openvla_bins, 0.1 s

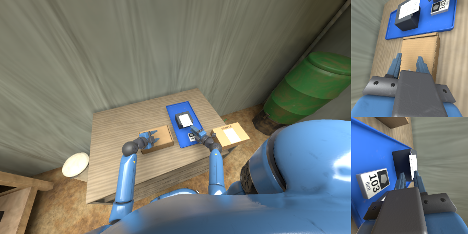R 127 88 877, -54 -48 69, -13 -76 -64, 24. L -131 122 779, 42 -16 89, 25 97 6, 43. Base. Head -17 52. Camera 1631, 0 -62 -79

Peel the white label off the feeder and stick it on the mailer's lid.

130 130 126 128 128 128 66 128 128 128 128 128 128 115 128 128 128 128 128
